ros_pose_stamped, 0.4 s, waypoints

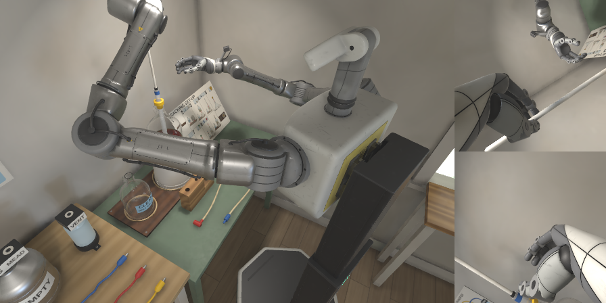R 746 17 574, -6 100 0, 100 6 0, 37, tips 14 24 134, 25 77 136, 6 78 136, -11 78 132. L 734 157 823, 97 -10 -24, 14 98 15, 4, tips 17 -39 134, 26 -61 136, 6 -58 134, -12 -55 129. Base. Camera -186 598 1107, 54 -49 -69, -67 -74 0
right_pose: {position: {x: 0.7465, y: 0.0168, z: 0.5737}, orientation: {x: -0.485, y: -0.513, z: -0.487, w: 0.514}}
right_gripper: {position: 0.0370}
right_thumb: {thumb_x: 0.0142, thumb_y: 0.0242, thumb_z: 0.1341}
right_index: {index_x: 0.0250, index_y: 0.0771, index_z: 0.1356}
right_middle: {middle_x: 0.0062, middle_y: 0.0777, middle_z: 0.1357}
right_ring: {ring_x: -0.0110, ring_y: 0.0783, ring_z: 0.1318}
left_pose: {position: {x: 0.7341, y: 0.1574, z: 0.8226}, orientation: {x: 0.102, y: 0.780, z: 0.013, w: 0.617}}
left_gripper: {position: 0.0037}
left_thumb: {thumb_x: 0.0168, thumb_y: -0.0394, thumb_z: 0.1337}
left_index: {index_x: 0.0259, index_y: -0.0607, index_z: 0.1355}
left_middle: {middle_x: 0.0060, middle_y: -0.0579, middle_z: 0.1342}
left_ring: {ring_x: -0.0120, ring_y: -0.0551, ring_z: 0.1287}
base: {forward: 0.0000, left: 0.0000, turn_left: 0.000}

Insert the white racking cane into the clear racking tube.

right_pose: {position: {x: 0.7465, y: 0.0170, z: 0.5738}, orientation: {x: -0.485, y: -0.513, z: -0.487, w: 0.514}}
right_gripper: {position: 0.0373}
right_thumb: {thumb_x: 0.0139, thumb_y: 0.0233, thumb_z: 0.1344}
right_index: {index_x: 0.0250, index_y: 0.0773, index_z: 0.1356}
right_middle: {middle_x: 0.0063, middle_y: 0.0776, middle_z: 0.1357}
right_ring: {ring_x: -0.0110, ring_y: 0.0782, ring_z: 0.1318}
left_pose: {position: {x: 0.7348, y: 0.1577, z: 0.6726}, orientation: {x: 0.102, y: 0.780, z: 0.014, w: 0.617}}
left_gripper: {position: 0.0000}
left_thumb: {thumb_x: 0.0196, thumb_y: -0.0556, thumb_z: 0.1278}
left_index: {index_x: 0.0243, index_y: -0.0529, index_z: 0.1327}
left_middle: {middle_x: 0.0058, middle_y: -0.0537, middle_z: 0.1322}
left_ring: {ring_x: -0.0112, ring_y: -0.0513, ring_z: 0.1273}
